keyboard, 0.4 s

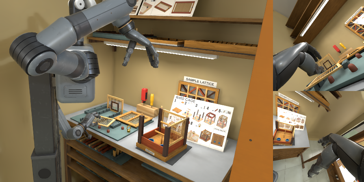R 21 147 875, 0 100 0, 98 0 21, 96, tips 17 -13 122, 29 106 123, 6 107 125, -18 107 121. L -242 664 1436, 37 43 82, -21 90 -38, 28, tips 16 -24 124, 25 -68 125, 6 -69 125, -13 -40 67. Camera 1588, 2 29 96, 100 -6 0

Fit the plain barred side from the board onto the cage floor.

L> a24 f34 w20 i4 q4 l2
